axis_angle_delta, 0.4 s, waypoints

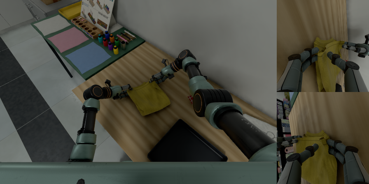R 618 -95 845, -7 67 -74, 39 -66 -64, 22, tips 0 -20 146, 12 19 146, -12 19 146. L 547 57 845, 47 -62 -63, 18 -62 76, 21, tips 0 20 146, 12 -18 147, -12 -19 147. Base. Head 0 57. Camera 124 0 1499, 54 0 -84, 0 -100 0

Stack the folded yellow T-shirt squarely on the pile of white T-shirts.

right position: -0.6 -2.4 2.4; gripper: 2.4; thumb: 0.0 0.0 0.0; index: 0.0 0.1 0.0; middle: 0.0 0.1 0.0
left position: -1.2 2.0 2.1; gripper: 2.3; thumb: 0.0 0.0 0.0; index: 0.0 -0.1 0.0; middle: 0.0 -0.1 0.0
base: 0.0 0.0 0.0
